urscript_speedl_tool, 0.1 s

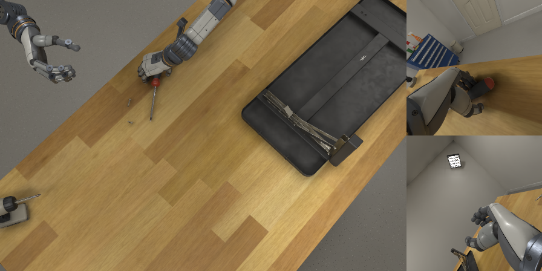R -335 809 477, 98 0 -18, -18 0 -98, 40, tips 15 19 124, 21 74 125, 4 75 126, -12 75 122, -28 77 109. L -190 1191 642, -1 100 0, 100 1 -9, 49, tips 14 -15 124, 21 -78 125, 4 -78 125, -12 -79 122, -28 -80 109. Camera 1205, -3 94 33, 100 3 0

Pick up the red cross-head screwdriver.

speedl(in_tool([0.000, 0.000, 0.000, 0.00, 0.00, 0.00]), a=5) # right
rq_move(148) # right
set_thumb([0.000, 0.000, 0.000]) # right
set_index([0.000, 0.000, 0.000]) # right
set_middle([0.000, 0.000, 0.000]) # right
set_ring([0.000, 0.000, 0.000]) # right
set_little([0.000, 0.000, 0.000]) # right
speedl(in_tool([0.006, -0.001, 0.001, 0.00, 0.00, 0.00]), a=5) # left
rq_move(148) # left
set_thumb([0.000, 0.000, 0.000]) # left
set_index([0.000, 0.018, 0.000]) # left
set_middle([0.000, 0.016, 0.000]) # left
set_ring([0.000, 0.023, 0.000]) # left
set_little([0.000, 0.025, 0.000]) # left
